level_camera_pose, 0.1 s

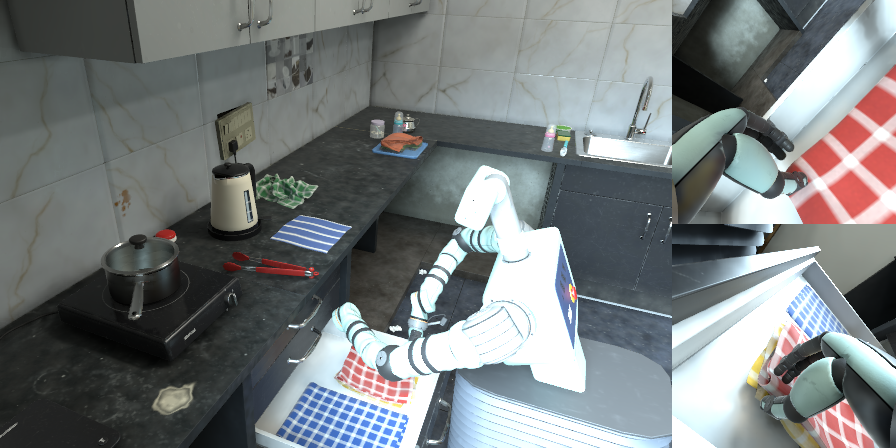R 279 1116 1221, 0 100 0, -41 0 -91, 26, tips 13 20 104, 18 58 105, 4 59 105. L 106 1107 1300, 0 100 0, -41 0 -91, 26, tips 13 -20 104, 18 -58 105, 3 -59 105. Base. Camera 1597, 1 45 89, 100 -2 0
R570779555500600500459500409026t500500500i500500500m500500500 L527777575500600500459500409026t500500500i500500500m500500500 B500500500

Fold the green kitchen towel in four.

R571777557500600500459500409026 L527775577500600500459500409026
